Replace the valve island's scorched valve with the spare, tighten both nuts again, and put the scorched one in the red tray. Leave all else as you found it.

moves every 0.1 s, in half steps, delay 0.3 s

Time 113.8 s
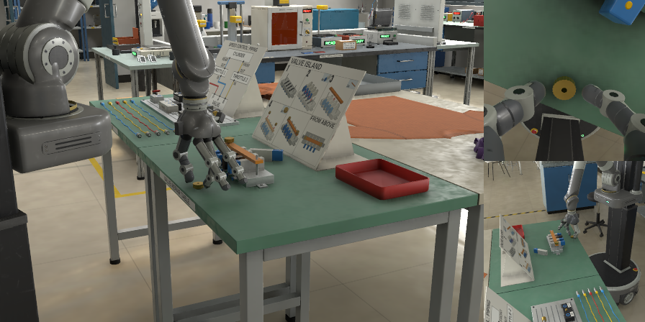C517 R473614602500600500570500428040t500467676i530624657m500530678r470624657e443455572

R530458578500594500500e468512533
R532464580500598500500
R531468584500598500500
R533474586500596500500
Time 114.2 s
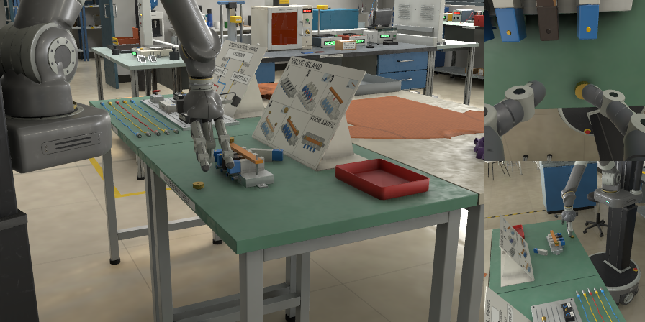C517 R478603615500600500515500401040t500467676i530624657m500530678r470625657e434455577

R535480585500596500500
R533486582500592498500
R528492576500584498500e458568568
R523496560500570498500e450574569
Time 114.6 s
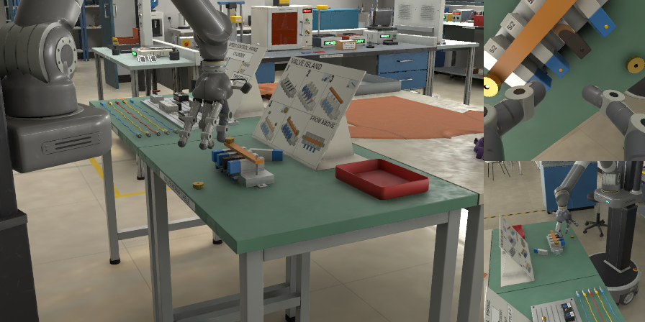C517 R485597634499600499443499418040t500467676i530624657m500530678r470625657e427464589

R515500545502548498500e459560550
R510500524502526498500e475540530
R507500507e488518512
hold
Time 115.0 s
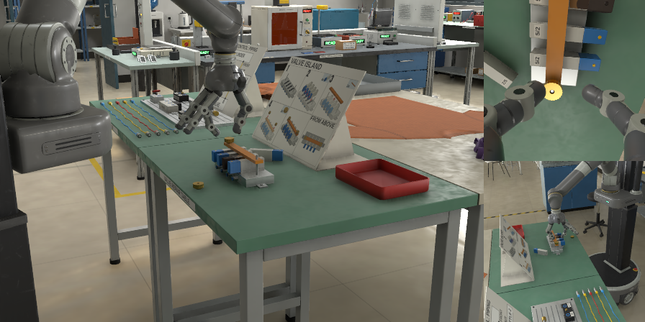C517 R491595650500600499405499468040t500467676i530624657m500530678r470625657e419478602

R500500498500500500500
hold
R500500500
R500504500
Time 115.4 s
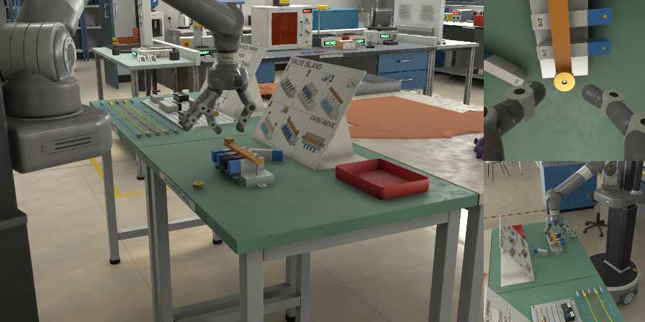C517 R492595651500600500404500472040t500467676i530624657m500530678r470625657e417481604

R500510500e495508505
R500516498502500500500e490516511
R500524500e485526516
R500524500t500507500m500492500e485530518
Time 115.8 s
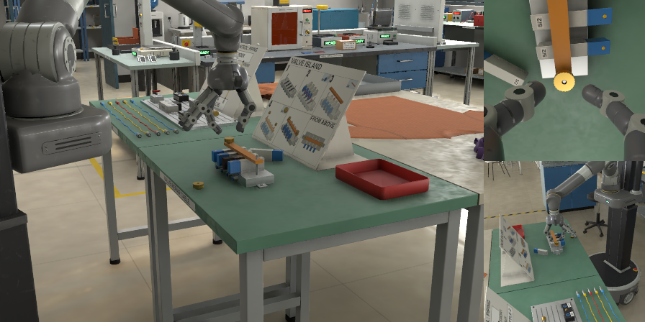C517 R492595651500600500404500472040t500467676i530624657m500530678r470625657e417482605

R500516500t500512500m500487500e486522512
R500508500t500512500m500487500e491514507
Rt500511500m500494499
Rt500501499m500496498r500499501
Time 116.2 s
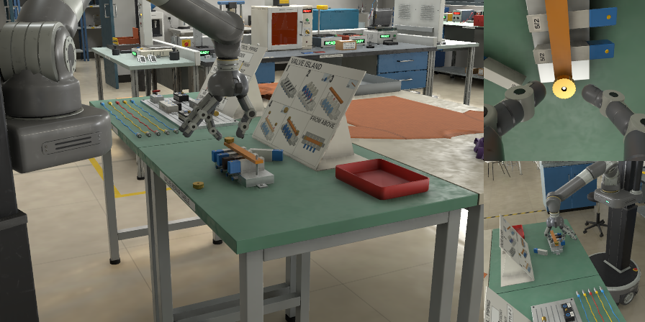C517 R491600651500600500404500472029t500472676i530624657m500524679r470625657e414487608

Rt500503498i500495504m500489496r500495504
Rt500506496i500493506m500483493r500493506
Rt500508497i500492506r500493506
R502502500500496498500t500509497i500492506m500483494r500492506
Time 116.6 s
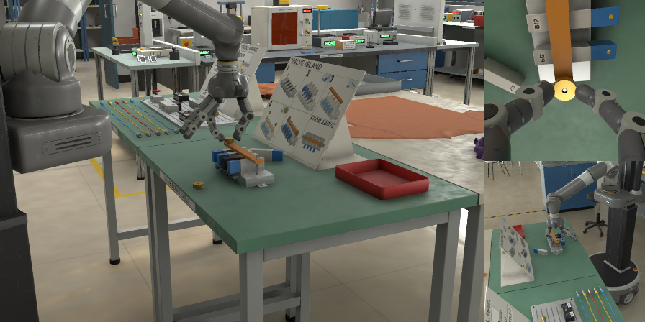C517 R492601651500600500404500472022t500476676i530624658m500522679r470623658e414488608

R502500500500460498500i500492506r500492506
R502500500500416500500i500492505r500492506
R502500498500392502500i500492505r500492505
R502500500500386500500i500492505r500492505
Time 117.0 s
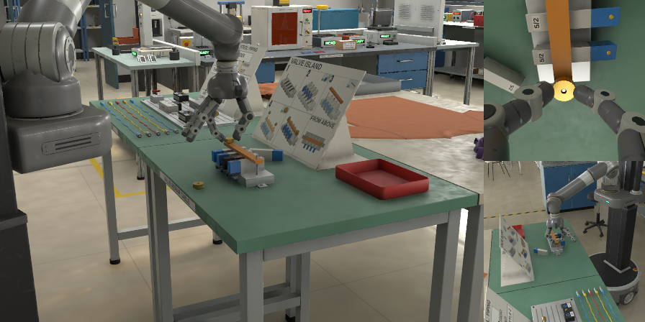C517 R491601651500600500412501452020t500476675i530613666m500520678r470613666e414487608

R502500500500384500500i500492505r500492505
R500500500500382500500i500492505r500492504
R500502502500382500500i500491504
R500502500500384500500
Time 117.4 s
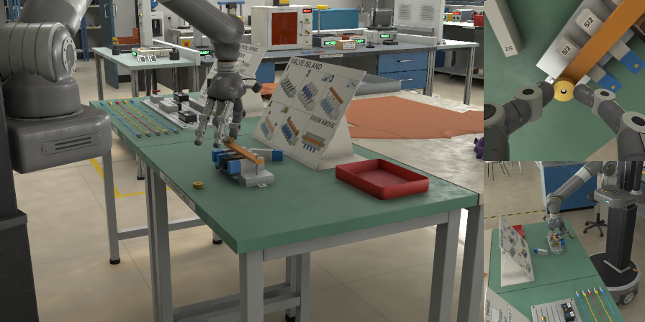C517 R492601651500600500470500405020t500477675i530604672m500520678r470605672e423480603

R500500500500384502500i500496502r500496502
R500500500500384502500
R500502500500384500500
R498502500500384500500
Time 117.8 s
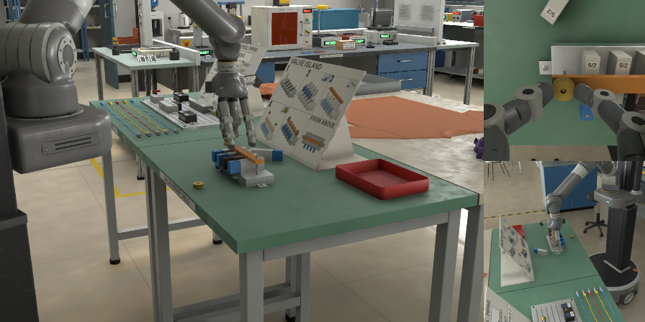C517 R492601651500600500565500424020t500477675i530596676m500520678r470597675e431475597

R498502500500384502500
R498502500500384502500
R498502500500384500500
R498502500500386500500
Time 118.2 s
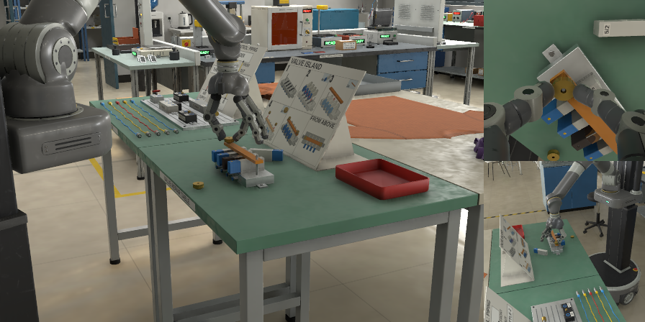C517 R492601651500600499600500493020t500477675i530595676m500520678r470595676e440472592

R498502498500386502500
R498502498500388502500
R498502498500390500500
R498502498500390500500
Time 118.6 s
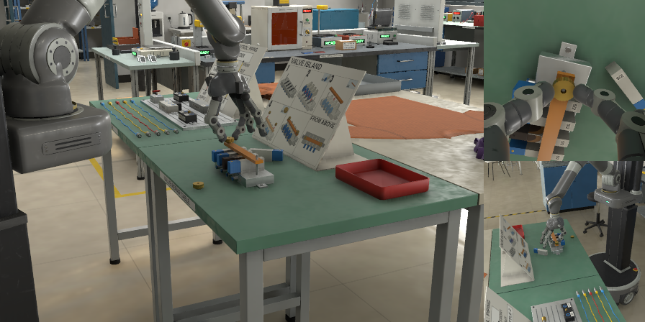C517 R492601651500600500568500573020t500477675i530595676m500520678r470595676e447471587

R500502498498390500500
R500502498498390502500
R500502498500390502500
R500502498500390500500
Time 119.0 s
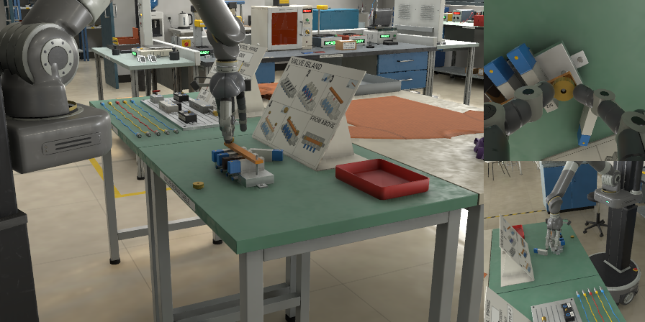C517 R492600651501600500490500599020t500477675i530595676m500520678r470595676e454471582

R500502498500390500500
R502502498500392500500
R502502498500394500500
R502502498500396500500
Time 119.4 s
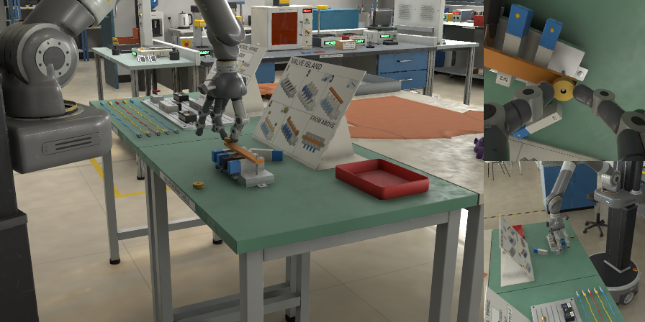C517 R491600651500600500413500549020t500477675i530595676m500520678r470595676e461472578

R502502498500396500500
R502502500500394500500
R502504500500396500500m500486495r500499500e540522476
R502502500500424500500t500504499m500494498e543524475
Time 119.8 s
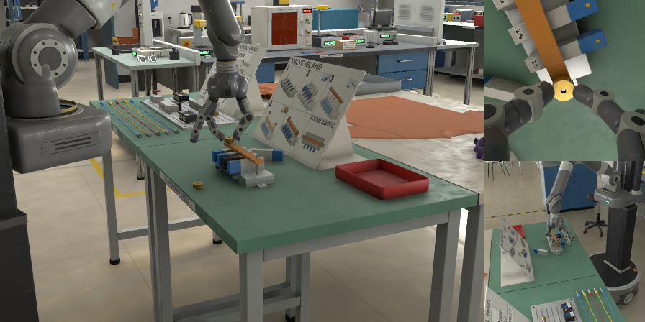C517 R491600651500600501402500480020t500477675i530595676m500520678r470595676e467474574

R502502500500460500500t500499500m500501500r500501500
R502502500500486500500t500498500m500501500r500501500
Rt500497500m500502500
Rt500496500m500503500
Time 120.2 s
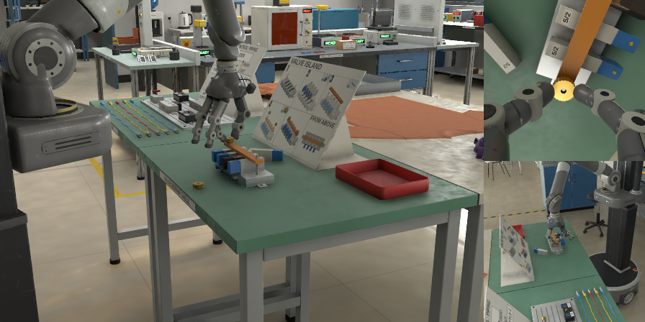C517 R492600651500600501429501430022t500477675i530595676m500521678r470595676e474478569

Rt500493500i500511494m500506499r500511494
Rt500496500i500517491m500506499r500517490
Ri500517490m500504500r500520487
R500500500500512500500i500516489m500501500r500516489
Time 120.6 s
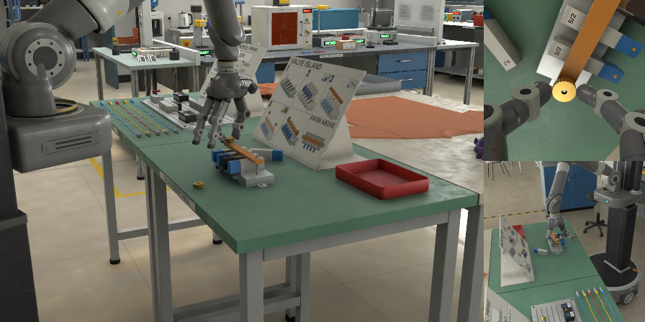C517 R492601651500600501430500429032t500471676i530600674m500526678r470601674e474478569

R500500500500552500500i500513490r500513490e479488515
R498500500500586500500i500510492
R498498502500602500500i500506495r500505496e466482521
R500500500500606500500
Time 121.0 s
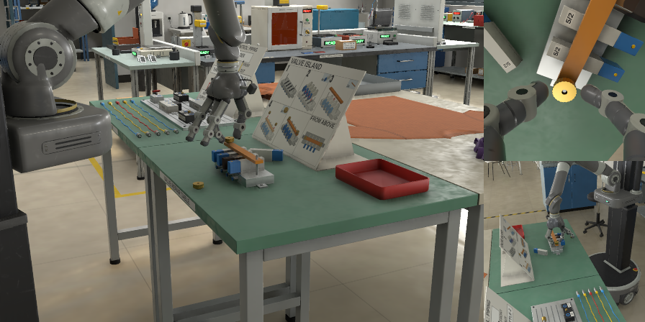C517 R492601651500600500418500442035t500470676i530618662m500529678r470620661e473477571

R502498500500606500500
R500500498500604500500i500501499
R500500498500604500500
R500500500500606500500
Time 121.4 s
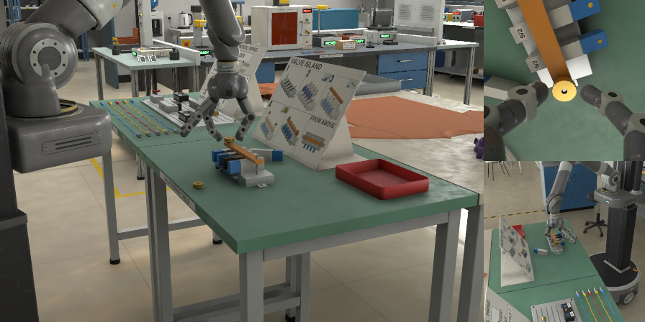C517 R492601651500600500402500519035t500470676i530624657m500528678r470625657e466474575

R500498500500606500500
R498500500500608500500
R500500500500610500500
R500500500500610500500
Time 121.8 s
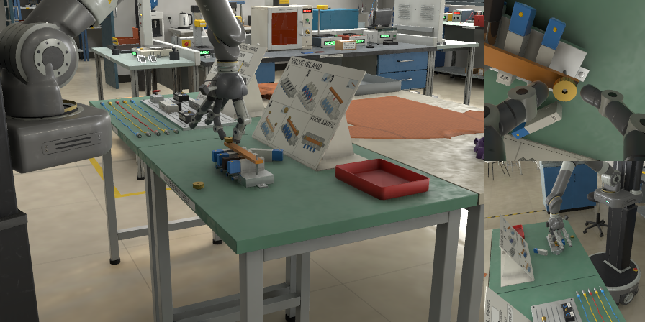C517 R492601651500600500447500585035t500470676i530625657m500528678r470625657e460472579

R500498500500608500500
R500498500500610500500
R500500500500610500500
R498502500500610500500
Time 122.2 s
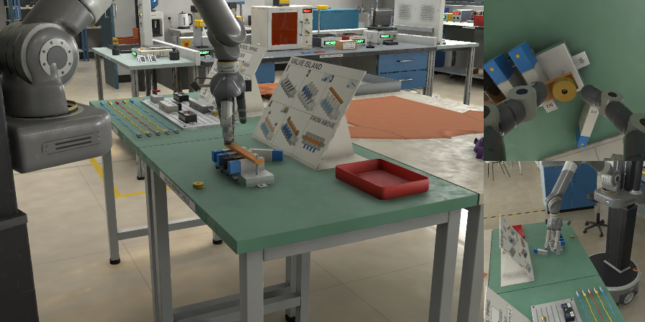C517 R492601651500600500538500592035t500470676i530625657m500528678r470625657e453471583

R500500500500610500500
R500500500500612500500
R500500500500614500500
R498500500500616500500
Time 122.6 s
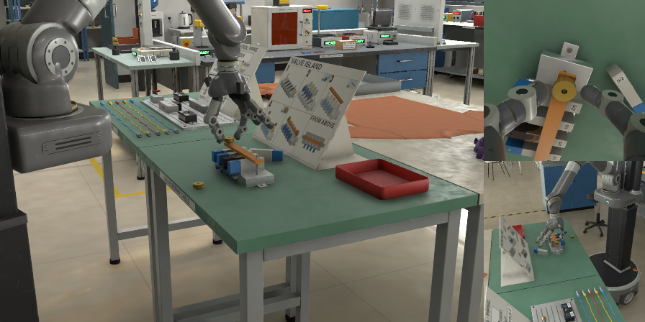C517 R492601651500600500591500541035t500470676i530625657m500528678r470625657e446471588

R498500498500616500500
R500500498500614500500
R502500500500614500500
R500500500498616500500
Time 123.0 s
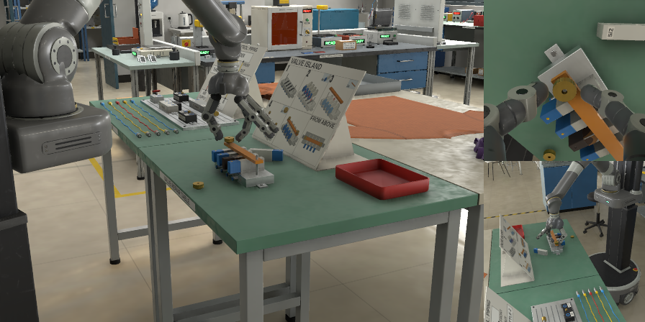C517 R491601651499600500589501455035t500470676i530625657m500528678r470625657e438472593

R498500500498616498500
R500500500500616498500
R500500500500616500500
R502500500500616500500
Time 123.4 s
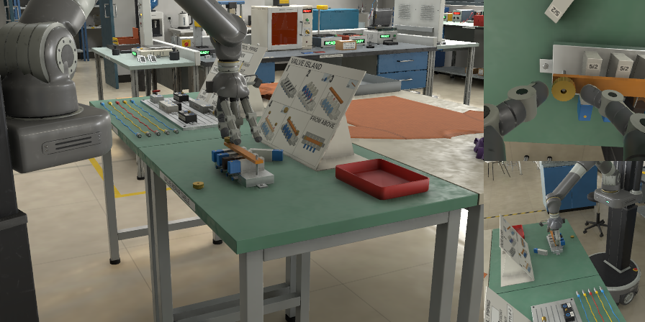C517 R492601651499600500520500402035t500470676i530625657m500528678r470625657e430476598

R500502500500614500500
R498502500498614500500
R500500500498610500500t500503500m500497500
R500500500500576498500t500511500m500489500
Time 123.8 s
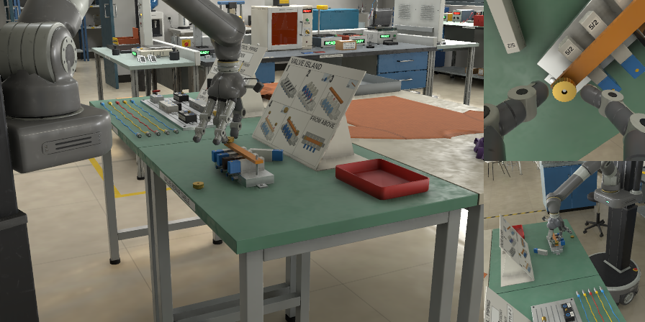C517 R492601651499600501436500423035t500470676i530625657m500528678r470625657e421481604

R500500500500534498500t500511500m500489500e480518511
R500500498500510500500t500507500m500493500
Rt500501499i500498502m500496498r500499501
Rt500505497i500493506m500490495r500496504
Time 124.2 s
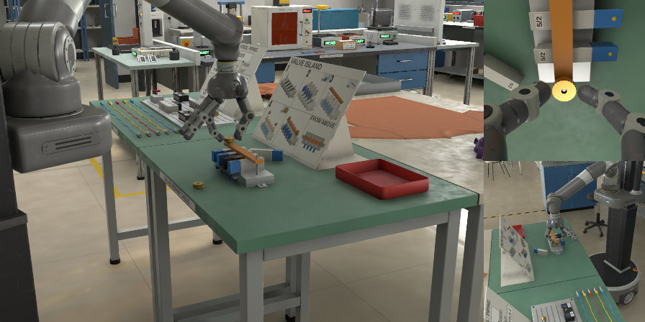C517 R492601651501600501404501471023t500476676i530625657m500522679r470625657e415487608

Rt500508496m500486494r500491507
Ri500492506m500487495r500491507
Rt500510497i500492506m500486495r500492506
R502498500500478500500i500492506r500492506
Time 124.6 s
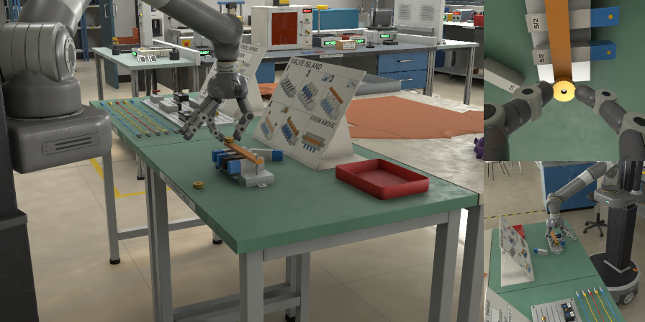C517 R491601651500600501404500472022t500476675i530620661m500521677r470620661e414487608

R502498500500432500500i500492505r500492505
R500500500500396500500i500492505r500492505
R500500498500384500500i500492505r500492505
R500500500500384500500i500492505r500492505
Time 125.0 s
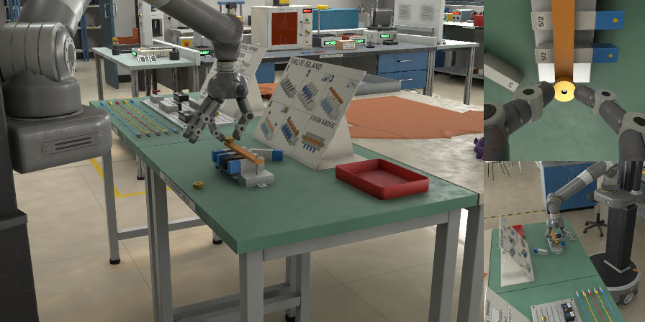C517 R492601651500600500414500450020t500478675i530610668m500521677r470610669e417485606

R500500500500384500500i500492504r500493504
R500500500500384502500
R500502500500384502500
R500502500500384500500i500496502
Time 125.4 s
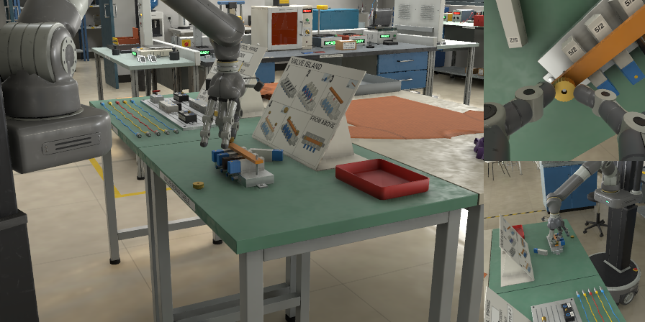C517 R492600651500600500496500400019t500478675i530599674m500520677r470600675e425478601

R500500500500384500500
R500502500500384500500
R500502500500384500500
R500500498500384500500
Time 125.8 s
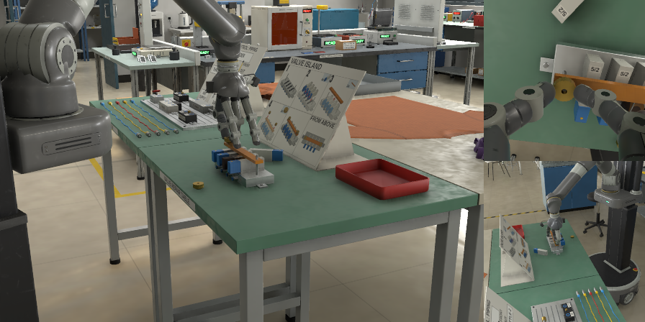C517 R492600651500600500568500427019t500478675i530596676m500520677r470599675e434474596

R500502500500384502500
R500502500500384502500
R500502498500384500500
R500502498500386500500
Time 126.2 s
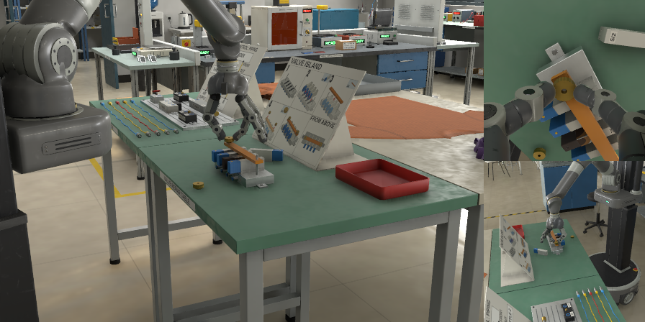C517 R492600651500600500598500519019t500478675i530594677m500520677r470599675e442472590

R500502500500388500500
R500502500500388500500
R500502500500388500500
R500502500498390500500
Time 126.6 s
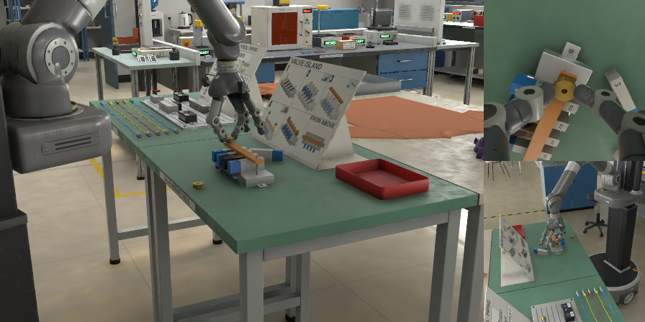C517 R492600651500600500548500588019t500478675i530594677m500520677r470599675e449471585

R500502498498390500500
R500502498500390502500
R500502498500392502500
R500502500500394500500
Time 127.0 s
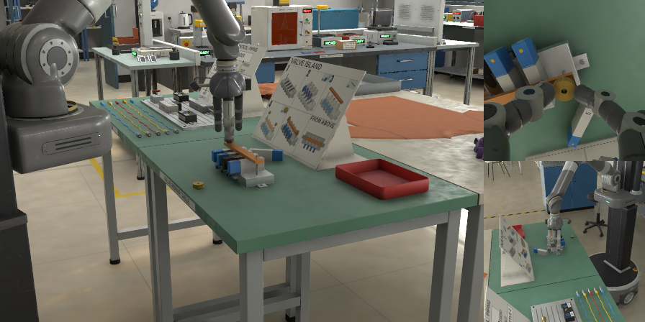C517 R492600651501600500475501597019t500478675i530594677m500520677r470599675e456471581

R500502500500396500500
R500502500500396500500
R500502500500394500500t500506498i500501499m500489497r500499500
R500502498500394500500t500505498i500503498m500491497r500500499
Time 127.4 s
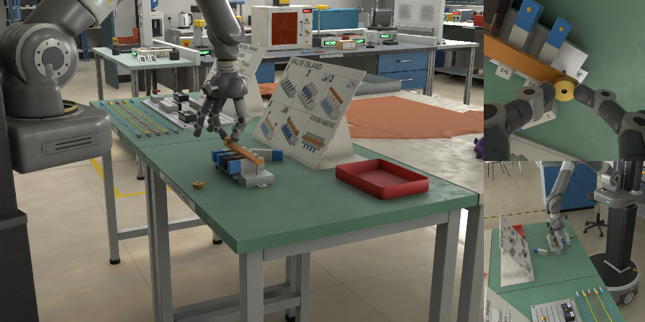C517 R492600651500600500408500538019t500478675i530594677m500520677r470599675e463473577

R500502500500394500500
R500504500500394500500i500504498r500502499e533518481
R500502500500410500500t500503499i500502499m500494498r500501500e543526475
R500502498500446502500t500501500i500499501m500499500r500499501
